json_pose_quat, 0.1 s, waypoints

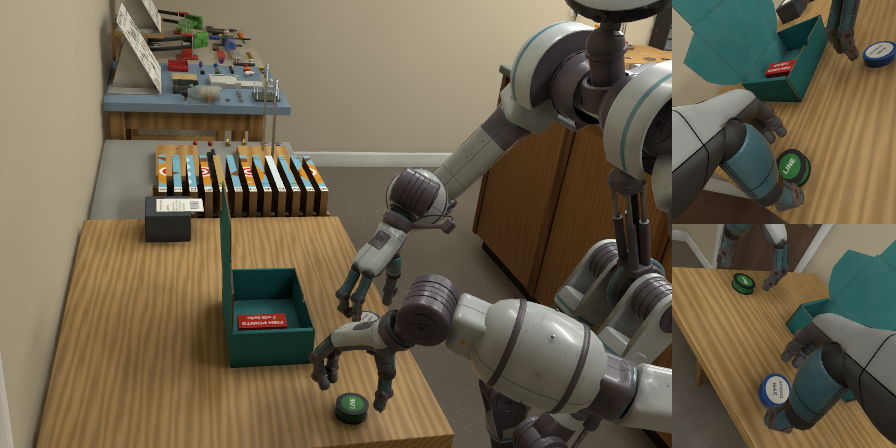R 521 25 856, -1 0 -100, 88 48 -1, 78, tips 21 9 153, 30 107 155, 6 107 155. L 624 274 851, 0 0 -100, -68 73 0, 82, tips 21 -7 153, 30 -109 155, 6 -109 155. Base. Camera 949 1169 1610, -25 -87 -43, -97 24 9
{"right": {"position": [0.521, 0.025, 0.856], "rotation": [0.004, -0.511, -0.860, 0.003], "gripper": 0.078, "thumb": [0.021, 0.009, 0.153], "index": [0.030, 0.107, 0.155], "middle": [0.006, 0.107, 0.155]}, "left": {"position": [0.624, 0.274, 0.851], "rotation": [0.001, -0.366, 0.931, -0.001], "gripper": 0.082, "thumb": [0.021, -0.007, 0.153], "index": [0.030, -0.109, 0.155], "middle": [0.006, -0.109, 0.155]}, "base": [0.000, 0.000, 0.000]}

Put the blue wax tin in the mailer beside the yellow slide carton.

{"right": {"position": [0.521, 0.025, 0.852], "thumb": [0.021, 0.010, 0.153], "middle": [0.006, 0.108, 0.155]}, "left": {"position": [0.624, 0.274, 0.852], "rotation": [0.001, -0.364, 0.931, -0.001], "thumb": [0.021, -0.006, 0.153]}}
